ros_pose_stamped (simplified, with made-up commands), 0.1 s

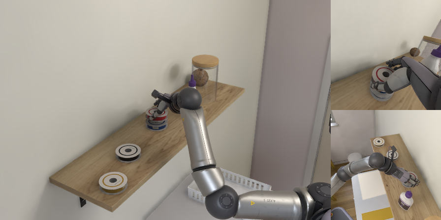R 543 -443 48, 61 -18 -77, -11 -98 14, 69, tips 19 9 105, 18 90 104, 3 91 105, -12 84 103. Camera 467 698 663, 3 -88 -47, -100 -3 -1
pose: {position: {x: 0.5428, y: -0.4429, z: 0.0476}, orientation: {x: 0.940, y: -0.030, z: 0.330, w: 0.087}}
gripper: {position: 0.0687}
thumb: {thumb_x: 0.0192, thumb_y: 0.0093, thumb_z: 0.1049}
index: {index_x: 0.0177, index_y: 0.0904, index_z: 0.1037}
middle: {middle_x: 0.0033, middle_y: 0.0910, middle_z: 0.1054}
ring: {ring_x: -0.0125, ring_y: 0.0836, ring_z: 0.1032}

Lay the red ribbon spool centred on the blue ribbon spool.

pose: {position: {x: 0.5425, y: -0.4395, z: 0.0431}, orientation: {x: 0.943, y: -0.026, z: 0.318, w: 0.096}}
gripper: {position: 0.0543}
thumb: {thumb_x: 0.0168, thumb_y: 0.0232, thumb_z: 0.1036}
index: {index_x: 0.0178, index_y: 0.0900, index_z: 0.1043}
middle: {middle_x: 0.0033, middle_y: 0.0906, middle_z: 0.1053}
ring: {ring_x: -0.0102, ring_y: 0.0717, ring_z: 0.1045}
